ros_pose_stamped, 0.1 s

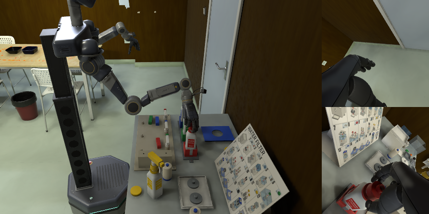R 556 -436 184, 0 0 -100, -4 -100 0, 41, tips 14 19 125, 24 75 126, 6 75 125, -10 41 64, -22 40 58. L 412 500 313, 0 0 -100, -79 -62 0, 96, tips 15 12 123, 21 -106 124, 4 -106 125, -13 -107 122, -28 -104 102. Base. Camera 104 -1419 986, 23 82 -53, 96 -27 0
right_pose: {position: {x: 0.5565, y: -0.4359, z: 0.1839}, orientation: {x: -1.000, y: 0.018, z: -0.001, w: 0.000}}
right_gripper: {position: 0.0411}
right_thumb: {thumb_x: 0.0144, thumb_y: 0.0187, thumb_z: 0.1247}
right_index: {index_x: 0.0237, index_y: 0.0746, index_z: 0.1258}
right_middle: {middle_x: 0.0058, middle_y: 0.0750, middle_z: 0.1254}
right_ring: {ring_x: -0.0096, ring_y: 0.0410, ring_z: 0.0639}
right_little: {little_x: -0.0218, little_y: 0.0403, little_z: 0.0578}
left_pose: {position: {x: 0.4120, y: 0.4996, z: 0.3131}, orientation: {x: 0.899, y: -0.437, z: -0.001, w: 0.000}}
left_gripper: {position: 0.0960}
left_thumb: {thumb_x: 0.0151, thumb_y: 0.0120, thumb_z: 0.1231}
left_index: {index_x: 0.0211, index_y: -0.1057, index_z: 0.1242}
left_middle: {middle_x: 0.0040, middle_y: -0.1062, middle_z: 0.1253}
left_ring: {ring_x: -0.0125, ring_y: -0.1069, ring_z: 0.1215}
left_little: {little_x: -0.0281, little_y: -0.1044, little_z: 0.1022}
base: {forward: 0.0000, left: 0.0000, turn_left: 0.000}

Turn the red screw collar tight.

right_pose: {position: {x: 0.5563, y: -0.4359, z: 0.1839}, orientation: {x: -1.000, y: 0.018, z: -0.001, w: 0.000}}
right_gripper: {position: 0.0390}
right_thumb: {thumb_x: 0.0150, thumb_y: 0.0213, thumb_z: 0.1247}
right_index: {index_x: 0.0237, index_y: 0.0716, index_z: 0.1258}
right_middle: {middle_x: 0.0058, middle_y: 0.0731, middle_z: 0.1253}
right_ring: {ring_x: -0.0096, ring_y: 0.0402, ring_z: 0.0659}
right_little: {little_x: -0.0212, little_y: 0.0399, little_z: 0.0587}
left_pose: {position: {x: 0.4117, y: 0.4997, z: 0.3131}, orientation: {x: 0.899, y: -0.437, z: -0.001, w: 0.000}}
base: {forward: 0.0000, left: -0.0001, turn_left: 0.000}
